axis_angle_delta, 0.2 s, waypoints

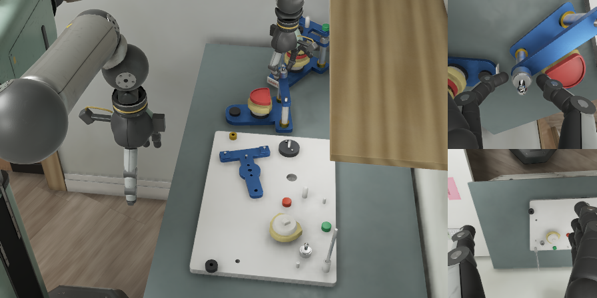R 351 -134 379, 0 0 -100, 0 100 0, 126, tips 0 -75 145, 23 74 147, 0 74 147, -23 74 147. L 626 523 132, -1 -1 -100, -59 -81 1, 37, tips 0 28 145, 23 -102 129, 0 -26 146, -23 -103 129. Base. Camera 585 -939 1223, -6 72 -70, 100 9 0

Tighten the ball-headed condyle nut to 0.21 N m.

right position: 0.0 0.0 0.0; rotation: 0.54 -0.84 0.06 0.1
left position: -0.1 0.0 -0.1; rotation: 0.80 -0.61 0.00 0.6; gripper: 3.1; thumb: 0.0 -0.3 0.0; index: 0.0 0.0 0.0; middle: 0.0 0.4 0.0; ring: 0.0 0.0 0.0
base: 0.0 0.0 0.0
